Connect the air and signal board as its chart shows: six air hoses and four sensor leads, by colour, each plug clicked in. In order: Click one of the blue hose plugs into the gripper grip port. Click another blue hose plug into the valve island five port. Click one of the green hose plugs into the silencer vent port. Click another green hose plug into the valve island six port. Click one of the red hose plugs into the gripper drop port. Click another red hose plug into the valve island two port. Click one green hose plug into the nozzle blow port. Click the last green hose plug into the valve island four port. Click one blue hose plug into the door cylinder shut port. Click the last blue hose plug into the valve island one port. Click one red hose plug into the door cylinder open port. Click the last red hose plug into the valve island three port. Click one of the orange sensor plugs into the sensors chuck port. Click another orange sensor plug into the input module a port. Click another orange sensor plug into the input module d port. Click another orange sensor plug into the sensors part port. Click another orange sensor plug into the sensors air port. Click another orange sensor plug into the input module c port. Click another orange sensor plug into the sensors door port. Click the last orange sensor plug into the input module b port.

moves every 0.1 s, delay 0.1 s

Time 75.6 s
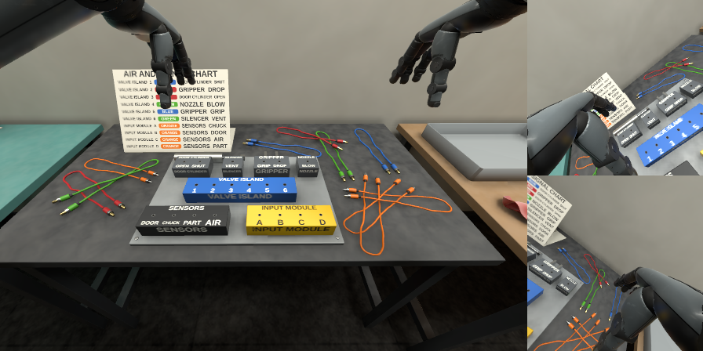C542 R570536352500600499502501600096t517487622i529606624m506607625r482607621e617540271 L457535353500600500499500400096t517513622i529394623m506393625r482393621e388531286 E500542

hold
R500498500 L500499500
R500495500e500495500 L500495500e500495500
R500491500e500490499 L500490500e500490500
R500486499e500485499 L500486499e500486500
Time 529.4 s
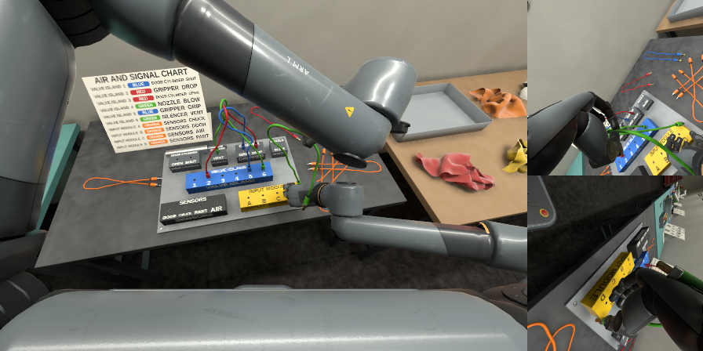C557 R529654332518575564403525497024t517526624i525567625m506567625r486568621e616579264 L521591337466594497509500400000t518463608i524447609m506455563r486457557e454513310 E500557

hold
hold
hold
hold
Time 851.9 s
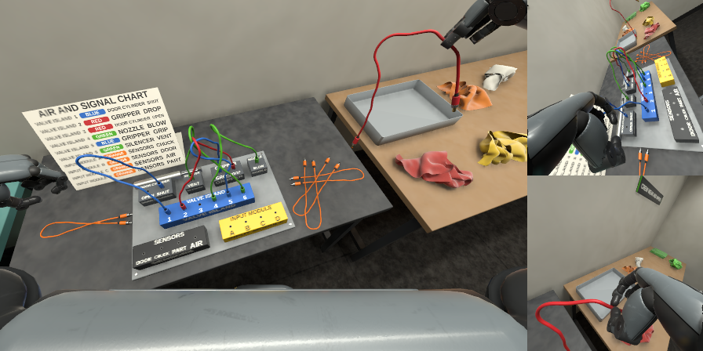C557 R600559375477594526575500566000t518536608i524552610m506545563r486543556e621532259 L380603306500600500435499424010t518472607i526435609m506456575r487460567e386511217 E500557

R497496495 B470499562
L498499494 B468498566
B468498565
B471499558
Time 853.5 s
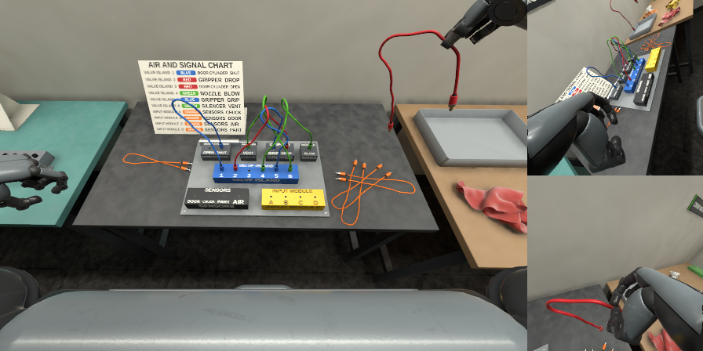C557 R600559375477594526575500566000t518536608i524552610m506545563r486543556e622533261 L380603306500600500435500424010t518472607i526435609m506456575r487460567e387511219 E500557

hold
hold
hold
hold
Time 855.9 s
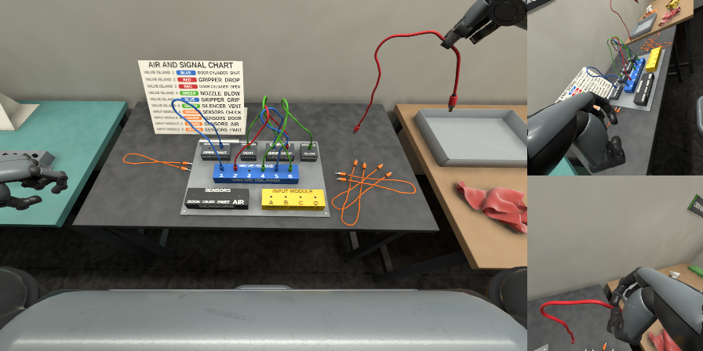C557 R600559375477594526575500566000t518536608i524552610m506545563r486543556e622533260 L380603306500600500435500424010t518472607i526435609m506456575r487460567e386511218 E500557

hold
hold
hold
hold
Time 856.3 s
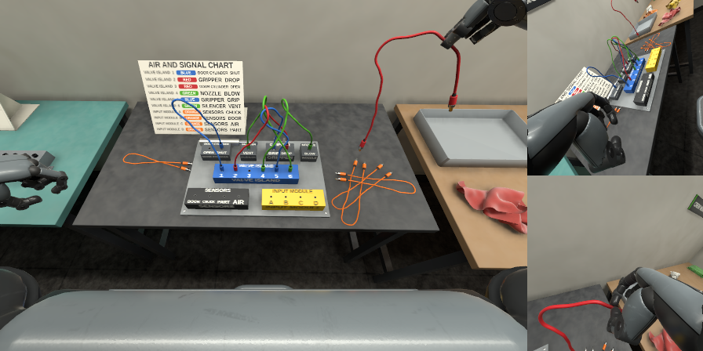C557 R600559375477594526575500566000t518536608i524552610m506545563r486543556e622533260 L380603306500600500435500424010t518472607i526435609m506456575r487460567e386511218 E500557

hold
hold
hold
hold
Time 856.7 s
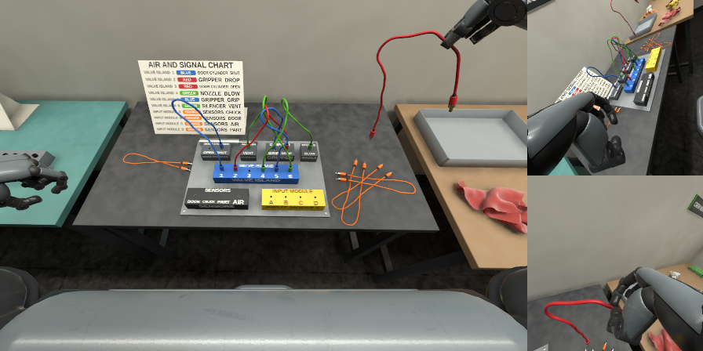C557 R600559375477594526575500566000t518536608i524552610m506545563r486543556e622533260 L380603306500600500435500424010t518472607i526435609m506456575r487460567e386511218 E500557

hold
hold
hold
hold
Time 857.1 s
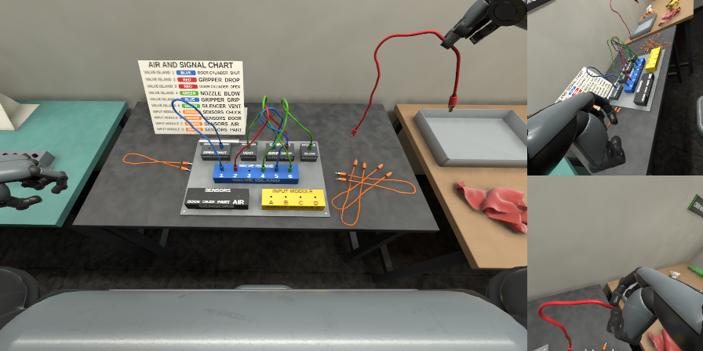C557 R600559375477594526575500566000t518536608i524552610m506545563r486543556e622533260 L380603306500600500435500424010t518472607i526435609m506456575r487460567e386511218 E500557

hold
hold
hold
hold
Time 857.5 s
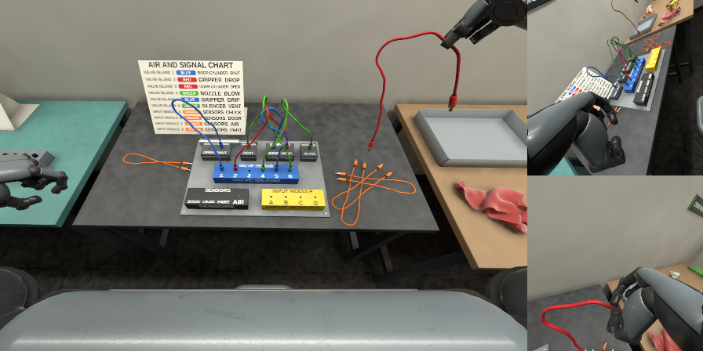C557 R600559375477594526575500566000t518536608i524552610m506545563r486543556e622533260 L380603306500600500435500424010t518472607i526435609m506456575r487460567e386511218 E500557

hold
hold
hold
hold
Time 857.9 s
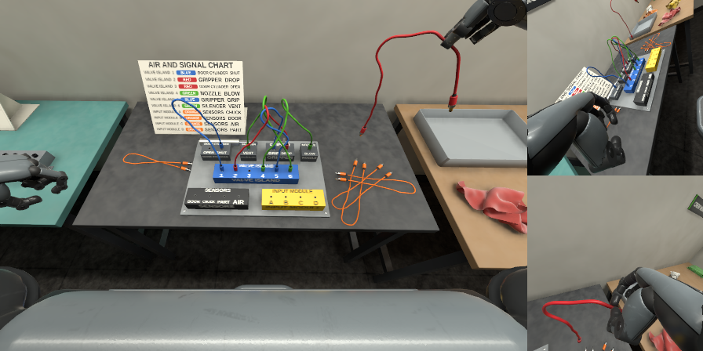C557 R600559375477594526575500566000t518536608i524552610m506545563r486543556e622533260 L380603306500600500435500424010t518472607i526435609m506456575r487460567e386511218 E500557

hold
hold
hold
hold
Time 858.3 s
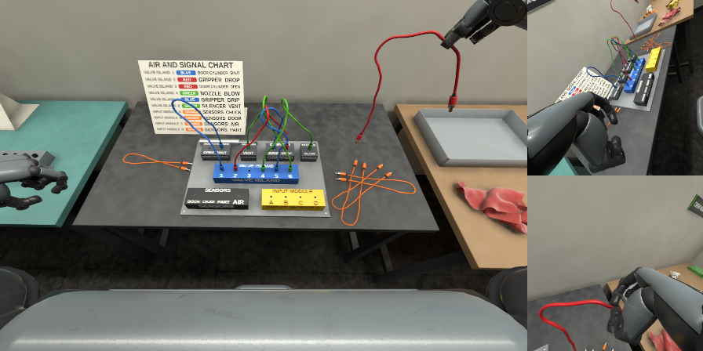C557 R600559375477594526575500566000t518536608i524552610m506545563r486543556e622533260 L380603306500600500435500424010t518472607i526435609m506456575r487460567e386511218 E500557

hold
hold
hold
hold
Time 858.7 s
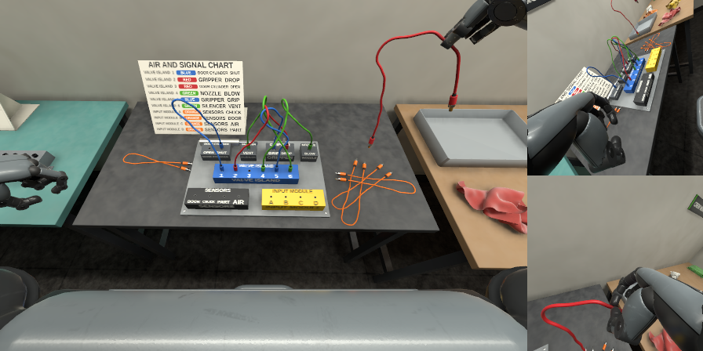C557 R600559375477594526575500566000t518536608i524552610m506545563r486543556e622533260 L380603306500600500435500424010t518472607i526435609m506456575r487460567e386511218 E500557

hold
hold
hold
hold
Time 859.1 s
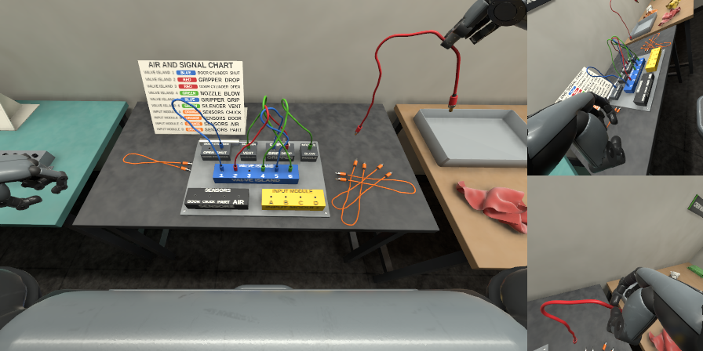C557 R600559375477594526575500566000t518536608i524552610m506545563r486543556e622533260 L380603306500600500435500424010t518472607i526435609m506456575r487460567e386511218 E500557

hold
hold
hold
hold
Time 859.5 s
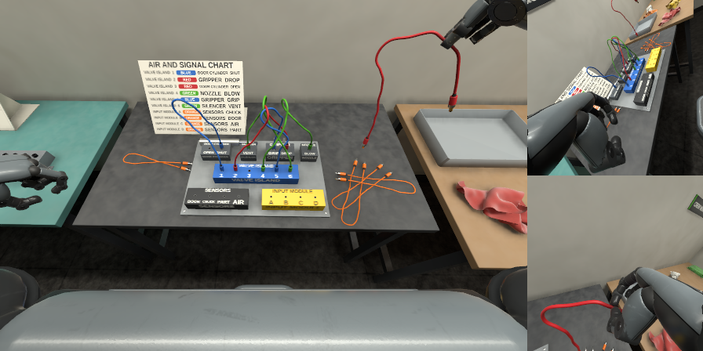C557 R600559375477594526575500566000t518536608i524552610m506545563r486543556e622533260 L380603306500600500435500424010t518472607i526435609m506456575r487460567e386511218 E500557

hold
hold
hold
hold
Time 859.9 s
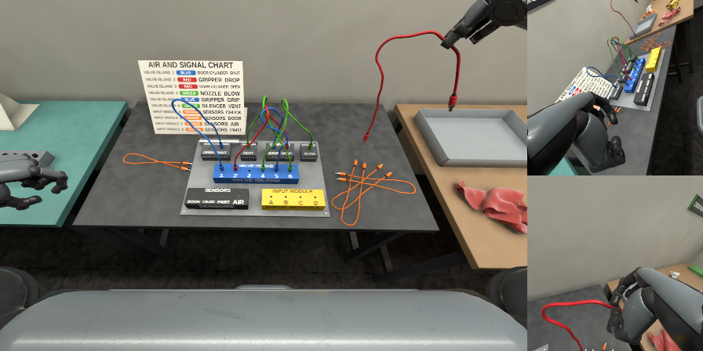C557 R600559375477594526575500566000t518536608i524552610m506545563r486543556e622533260 L380603306500600500435500424010t518472607i526435609m506456575r487460567e386511218 E500557

hold
hold
hold
hold
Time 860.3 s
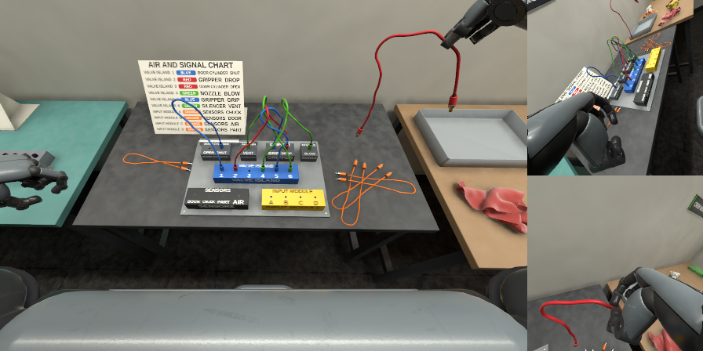C557 R600559375477594526575500566000t518536608i524552610m506545563r486543556e622533260 L380603306500600500435500424010t518472607i526435609m506456575r487460567e386511218 E500557

hold
hold
hold
hold
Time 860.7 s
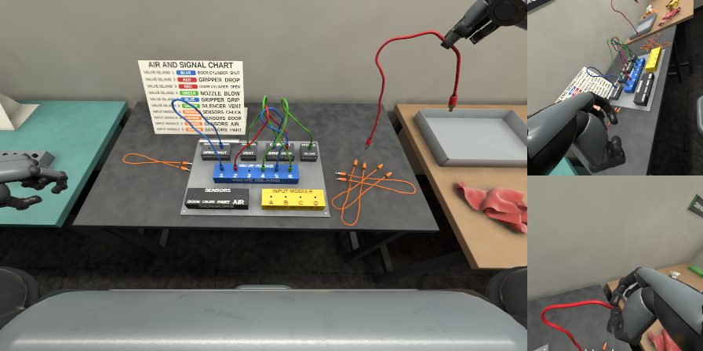C557 R600559375477594526575500566000t518536608i524552610m506545563r486543556e622533260 L380603306500600500435500424010t518472607i526435609m506456575r487460567e386511218 E500557

hold
hold
hold
hold
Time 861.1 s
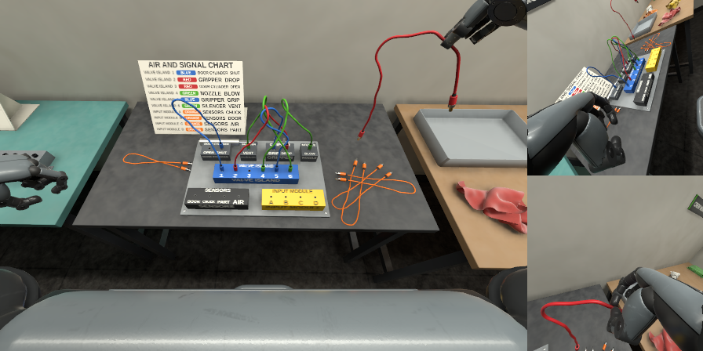C557 R600559375477594526575500566000t518536608i524552610m506545563r486543556e622533260 L380603306500600500435500424010t518472607i526435609m506456575r487460567e386511218 E500557

hold
hold
hold
hold
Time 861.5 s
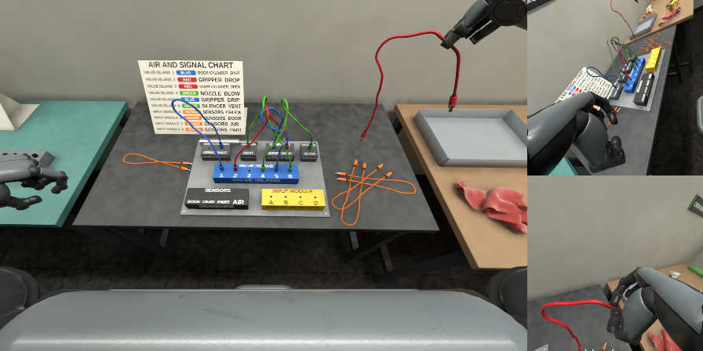C557 R600559375477594526575500566000t518536608i524552610m506545563r486543556e622533260 L380603306500600500435500424010t518472607i526435609m506456575r487460567e386511218 E500557

hold
hold
hold
hold
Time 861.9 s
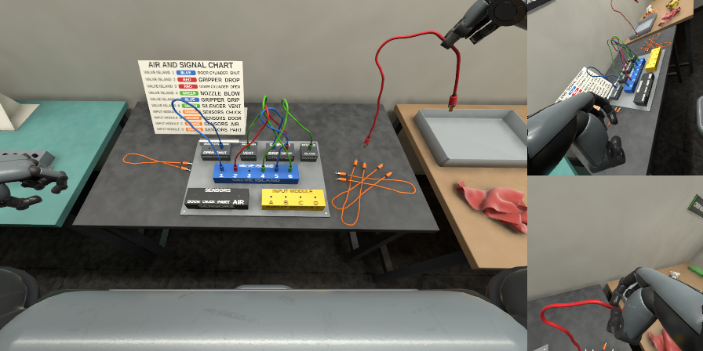C557 R600559375477594526575500566000t518536608i524552610m506545563r486543556e622533260 L380603306500600500435500424010t518472607i526435609m506456575r487460567e386511218 E500557

hold
hold
hold
hold
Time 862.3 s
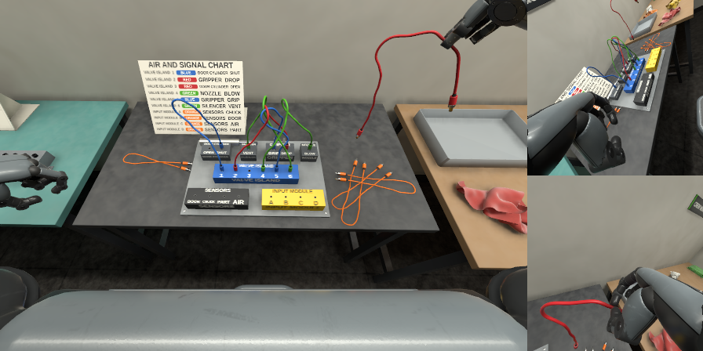C557 R600559375477594526575500566000t518536608i524552610m506545563r486543556e622533260 L380603306500600500435500424010t518472607i526435609m506456575r487460567e386511218 E500557

hold
hold
hold
hold
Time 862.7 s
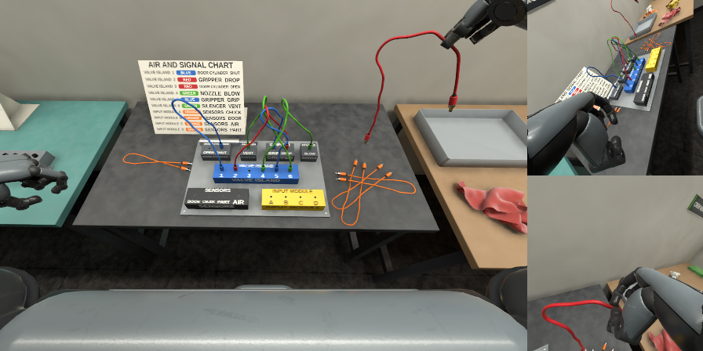C557 R600559375477594526575500566000t518536608i524552610m506545563r486543556e622533260 L380603306500600500435500424010t518472607i526435609m506456575r487460567e386511218 E500557

hold
hold
hold
hold
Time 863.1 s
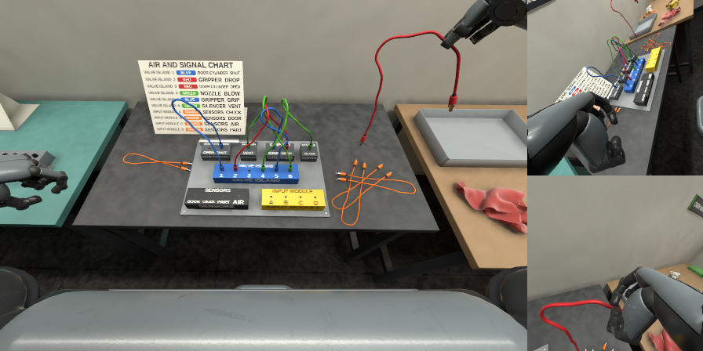C557 R600559375477594526575500566000t518536608i524552610m506545563r486543556e622533260 L380603306500600500435500424010t518472607i526435609m506456575r487460567e386511218 E500557

hold
hold
hold
hold
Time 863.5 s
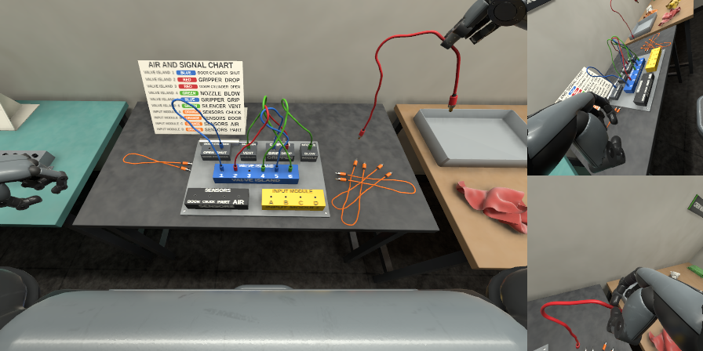C557 R600559375477594526575500566000t518536608i524552610m506545563r486543556e622533260 L380603306500600500435500424010t518472607i526435609m506456575r487460567e386511218 E500557

hold
hold
hold
hold
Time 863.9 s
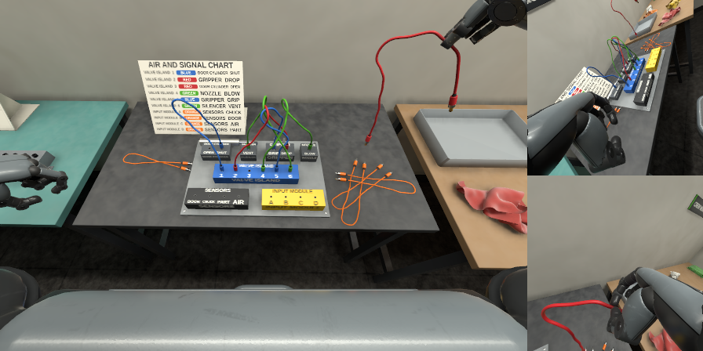C557 R600559375477594526575500566000t518536608i524552610m506545563r486543556e622533260 L380603306500600500435500424010t518472607i526435609m506456575r487460567e386511218 E500557

hold
hold
hold
hold
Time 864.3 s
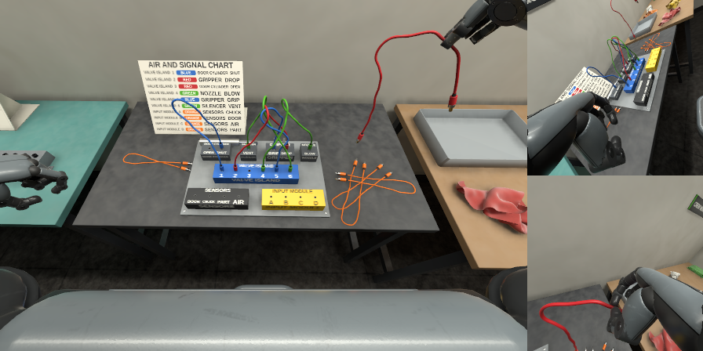C557 R600559375477594526575500566000t518536608i524552610m506545563r486543556e622533260 L380603306500600500435500424010t518472607i526435609m506456575r487460567e386511218 E500557

hold
hold
hold
hold
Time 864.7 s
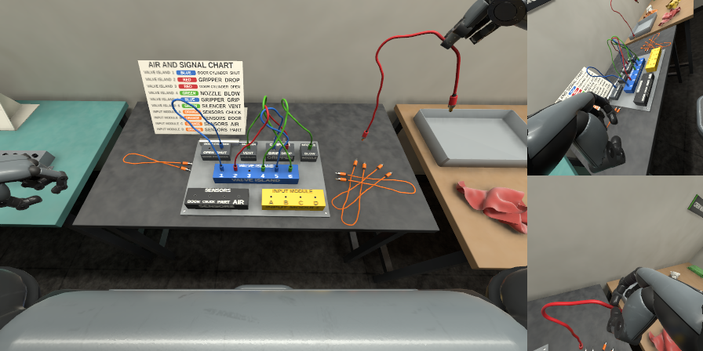C557 R600559375477594526575500566000t518536608i524552610m506545563r486543556e622533260 L380603306500600500435500424010t518472607i526435609m506456575r487460567e386511218 E500557

hold
hold
hold
hold
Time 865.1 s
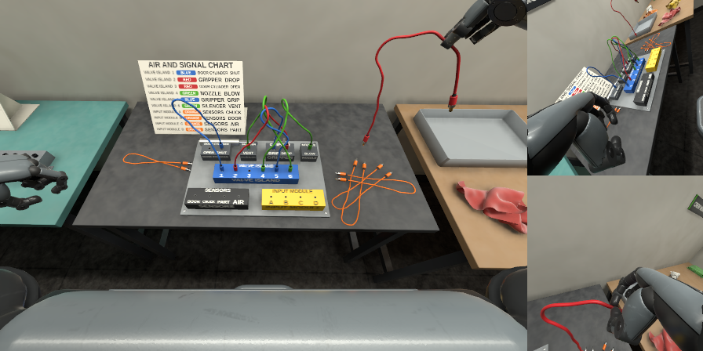C557 R600559375477594526575500566000t518536608i524552610m506545563r486543556e622533260 L380603306500600500435500424010t518472607i526435609m506456575r487460567e386511218 E500557

hold
hold
hold
hold
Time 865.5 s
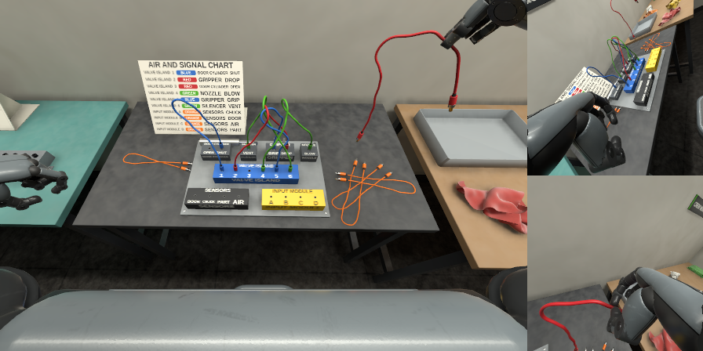C557 R600559375477594526575500566000t518536608i524552610m506545563r486543556e622533260 L380603306500600500435500424010t518472607i526435609m506456575r487460567e386511218 E500557

hold
hold
hold
hold
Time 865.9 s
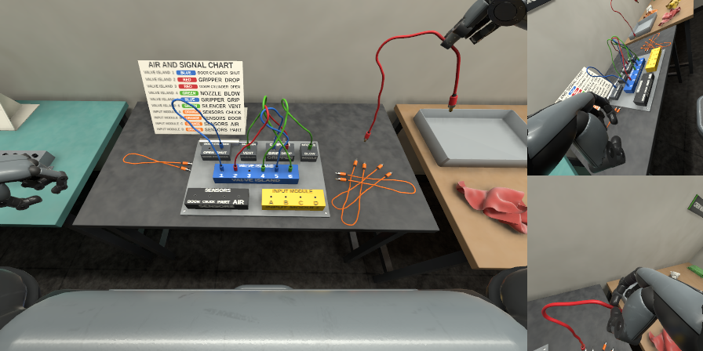C557 R600559375477594526575500566000t518536608i524552610m506545563r486543556e622533260 L380603306500600500435500424010t518472607i526435609m506456575r487460567e386511218 E500557

hold
hold
hold
hold
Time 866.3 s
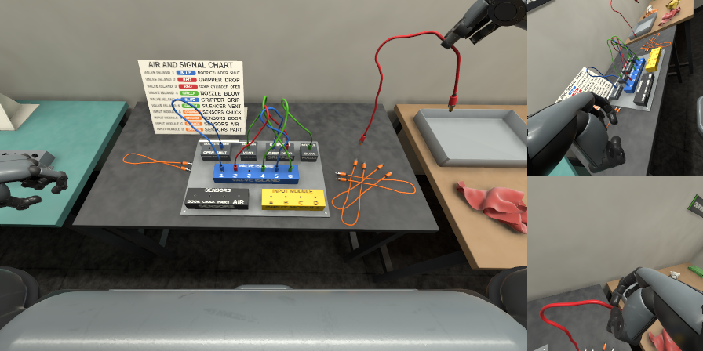C557 R600559375477594526575500566000t518536608i524552610m506545563r486543556e622533260 L380603306500600500435500424010t518472607i526435609m506456575r487460567e386511218 E500557

hold
hold
hold
hold
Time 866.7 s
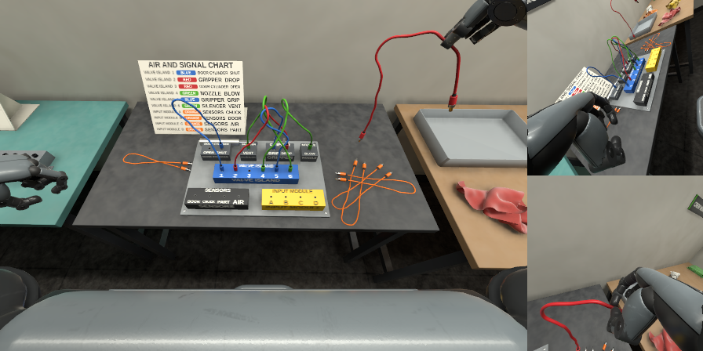C557 R600559375477594526575500566000t518536608i524552610m506545563r486543556e622533260 L380603306500600500435500424010t518472607i526435609m506456575r487460567e386511218 E500557

hold
hold
hold
hold
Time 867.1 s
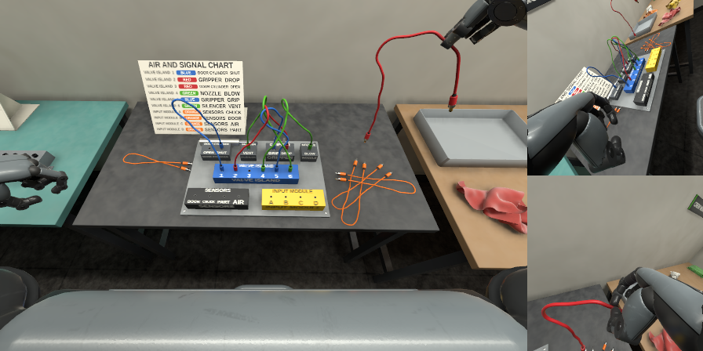C557 R600559375477594526575500566000t518536608i524552610m506545563r486543556e622533260 L380603306500600500435500424010t518472607i526435609m506456575r487460567e386511218 E500557

hold
hold
hold
hold
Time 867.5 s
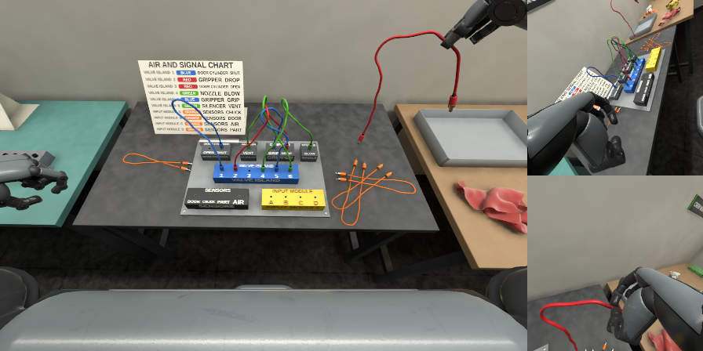C557 R600559375477594526575500566000t518536608i524552610m506545563r486543556e622533260 L380603306500600500435500424010t518472607i526435609m506456575r487460567e386511218 E500557

hold
hold
hold
hold
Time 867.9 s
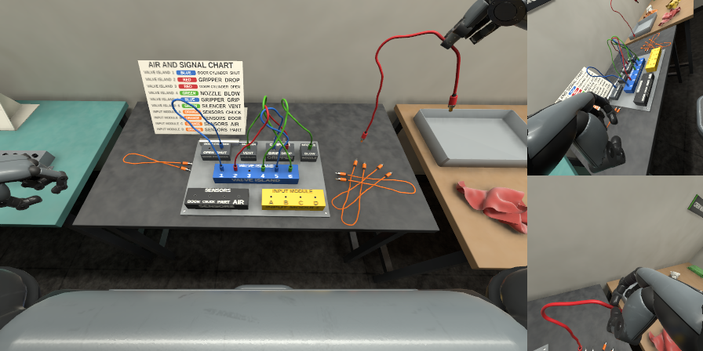C557 R600559375477594526575500566000t518536608i524552610m506545563r486543556e622533260 L380603306500600500435500424010t518472607i526435609m506456575r487460567e386511218 E500557

hold
hold
hold
hold
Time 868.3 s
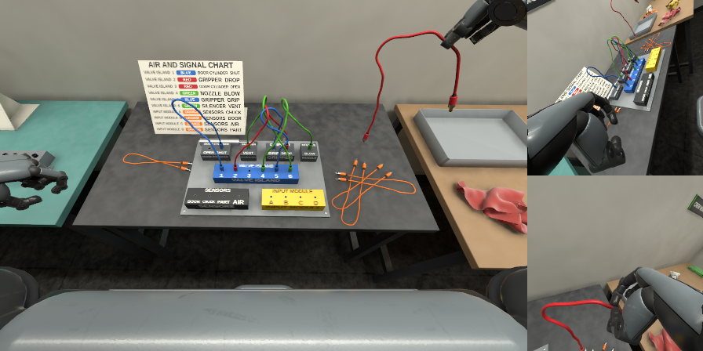C557 R600559375477594526575500566000t518536608i524552610m506545563r486543556e622533260 L380603306500600500435500424010t518472607i526435609m506456575r487460567e386511218 E500557

hold
hold
hold
hold
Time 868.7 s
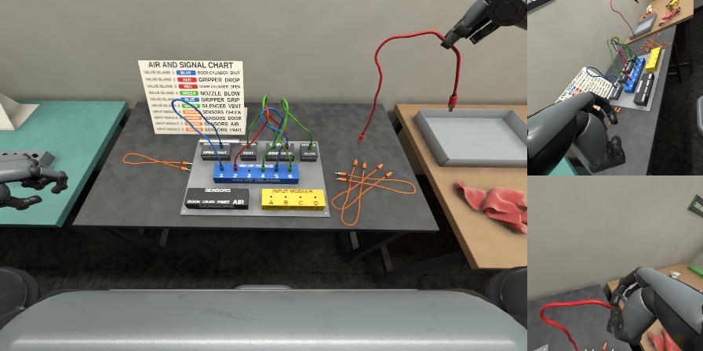C557 R600559375477594526575500566000t518536608i524552610m506545563r486543556e622533260 L380603306500600500435500424010t518472607i526435609m506456575r487460567e386511218 E500557

hold
Li500499501
Lt499504506i500494508m500500506r500500502
Lt499516514i501480515m500493525r500500518
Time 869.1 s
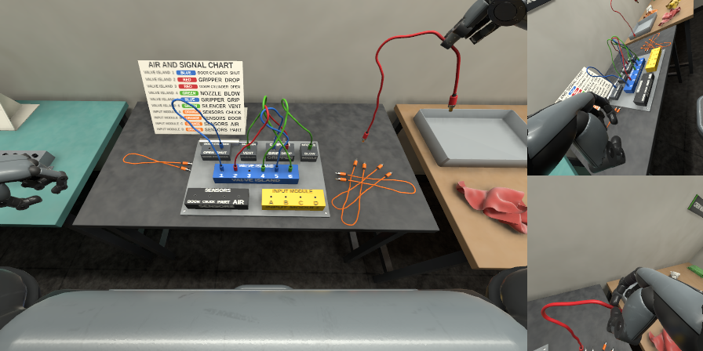C557 R600559375477594526575500566000t518536608i524552610m506545563r486543556e622533260 L380603306500600500435500424010t518472607i526435609m506456575r487460567e386511218 E500557

Lt499530515i503466514m500469544r500485542
Lt500535509i503470507m500445542r497454552
Li502479499m500449524r495440536
Lt501513498i501491498m500468507r496452513
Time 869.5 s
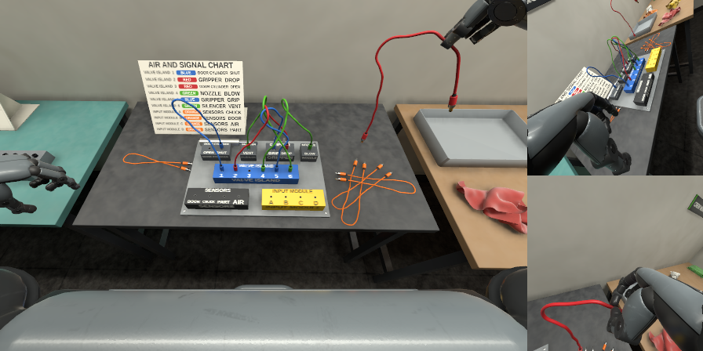C557 R600559375477594526575500566000t518536608i524552610m506545563r486543556e622533260 L380603306500600500435500424066t516499624i528403625m506430619r487447609e386511218 E500557

Lm500484500
Lt500502499m500492499r499487498
hold
Lt500501500
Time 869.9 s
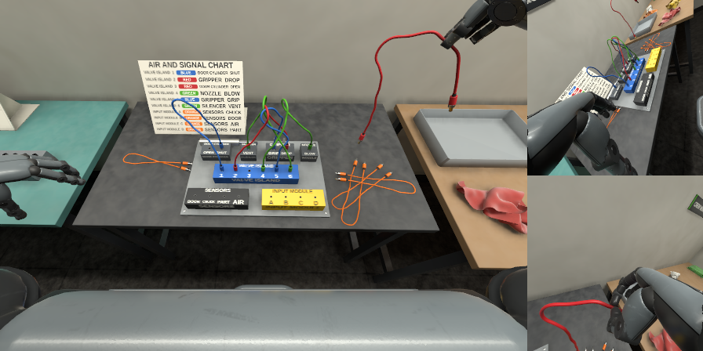C557 R600559375477594526575500566000t518536608i524552610m506545563r486543556e622533260 L380603306500600500435500424096t517512622i529394623m506395625r483399622e386511218 E500557

hold
hold
hold
hold
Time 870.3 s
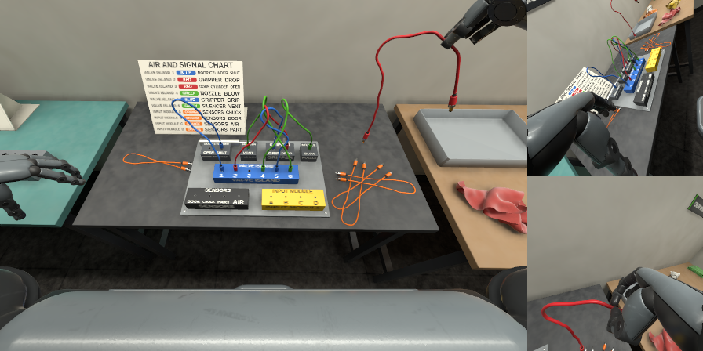C557 R600559375477594526575500566000t518536608i524552610m506545563r486543556e622533260 L380603306500600500435500424096t517513622i529394623m506393624r482393621e386511218 E500557

hold
hold
hold
hold
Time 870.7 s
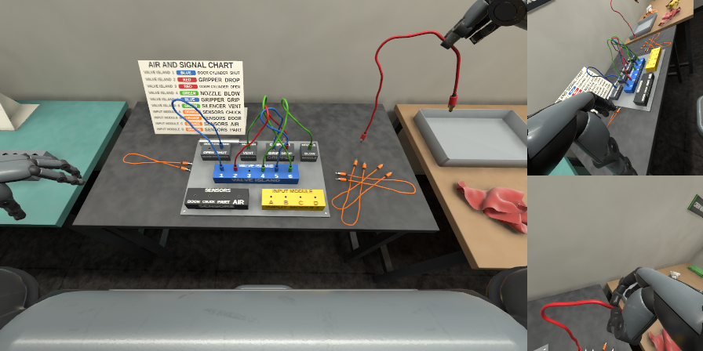C557 R600559375477594526575500566000t518536608i524552610m506545563r486543556e622533260 L380603306500600500435500424096t517513622i529394623m506393624r482393621e386511218 E500557

hold
hold
hold
hold
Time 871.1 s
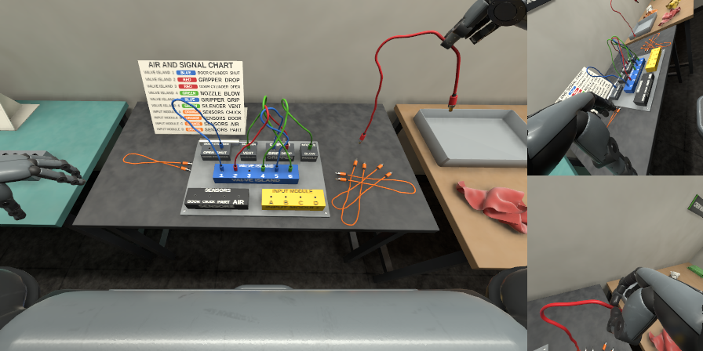C557 R600559375477594526575500566000t518536608i524552610m506545563r486543556e622533260 L380603306500600500435500424096t517513622i529394623m506393624r482393621e386511218 E500557

hold
hold
hold
hold
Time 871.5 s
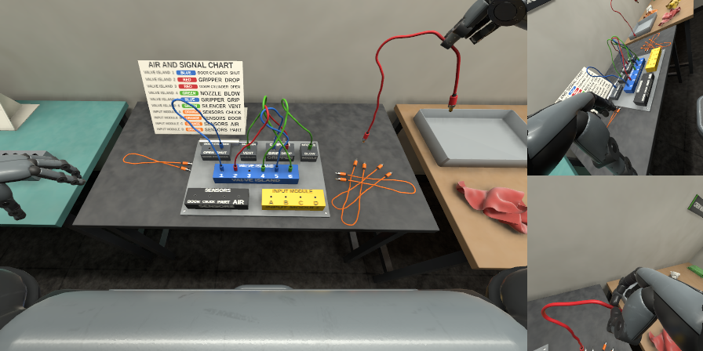C557 R600559375477594526575500566000t518536608i524552610m506545563r486543556e622533260 L380603306500600500435500424096t517513622i529394623m506393624r482393621e386511218 E500557

hold
hold
hold
hold
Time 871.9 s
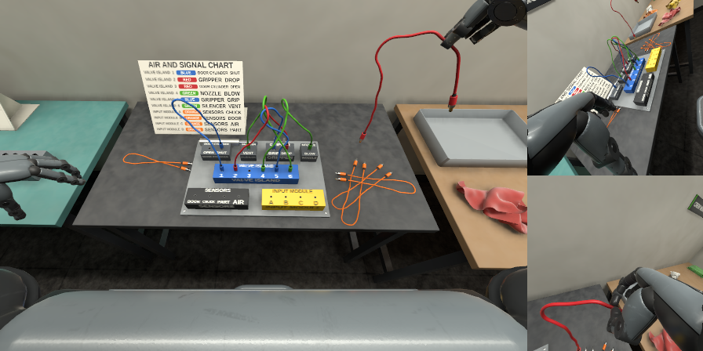C557 R600559375477594526575500566000t518536608i524552610m506545563r486543556e622533260 L380603306500600500435500424096t517513622i529394623m506393624r482393621e386511218 E500557

hold
hold
hold
hold
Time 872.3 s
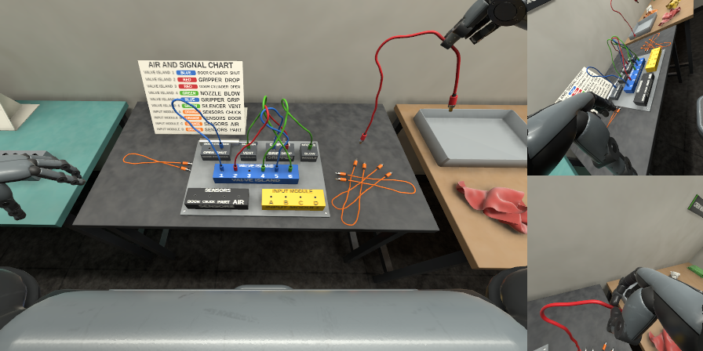C557 R600559375477594526575500566000t518536608i524552610m506545563r486543556e622533260 L380603306500600500435500424096t517513622i529394623m506393624r482393621e386511218 E500557

hold
hold
hold
hold
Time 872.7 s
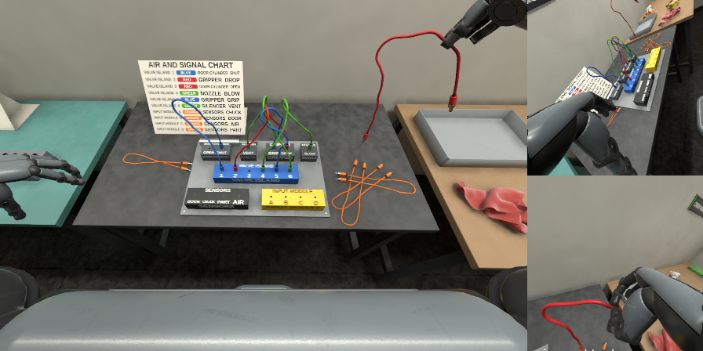C557 R600559375477594526575500566000t518536608i524552610m506545563r486543556e622533260 L380603306500600500435500424096t517513622i529394623m506393624r482393621e386511218 E500557

hold
hold
hold
hold
